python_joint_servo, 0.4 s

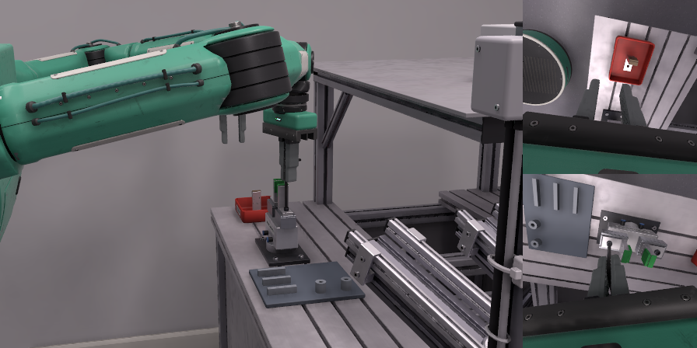R joints 102 4 -98 73 -76 87 49, 620 77 170, -2 -1 -100, -32 95 0, 5. L joints 95 61 -85 101 94 -98 128, 575 371 188, 0 -1 -100, 100 -4 0, 28. Torso joints 551. Base. Camera 289 -1053 473, 23 94 -25, 97 -24 -1
right.servo_j([1.776, 0.070, -1.715, 1.279, -1.327, 1.519, 0.857])
right.gripper.move(0.005)
left.servo_j([1.664, 1.072, -1.488, 1.767, 1.646, -1.712, 2.235])
left.gripper.move(0.028)
torso.move(0.551)
base.move(0.000, 0.000, 0.000)

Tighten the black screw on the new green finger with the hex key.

right.servo_j([1.823, 0.075, -1.786, 1.291, -1.259, 1.465, 1.779])
right.gripper.move(0.000)
left.servo_j([1.665, 1.071, -1.488, 1.765, 1.647, -1.714, 2.234])
torso.move(0.549)
